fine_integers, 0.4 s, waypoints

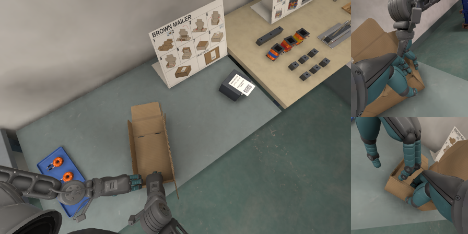R 168 104 826, -5 -4 -100, 81 59 -6, 7, tips 14 40 123, 21 61 124, 4 62 124, -12 62 121. L 126 180 869, 15 -20 -97, -58 77 -25, 50, tips 15 -14 125, 21 -80 125, 4 -79 125, -12 -79 122. Base. Head 26 69. Camera 210 25 1619, 33 16 -93, 44 -90 0
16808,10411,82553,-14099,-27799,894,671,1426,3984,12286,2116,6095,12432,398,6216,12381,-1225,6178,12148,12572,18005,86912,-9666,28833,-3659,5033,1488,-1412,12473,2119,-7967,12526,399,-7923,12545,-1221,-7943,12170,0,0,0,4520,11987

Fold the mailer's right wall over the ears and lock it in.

16756,10202,83409,-14097,-27810,1000,1678,1371,3462,12293,2122,6564,12458,397,6752,12390,-1227,6715,12157,16781,22808,90286,-10565,29836,-2502,1616,1496,-3287,12473,2126,-6370,12559,401,-6527,12542,-1219,-6543,12165,11,-12,-3,4517,11987
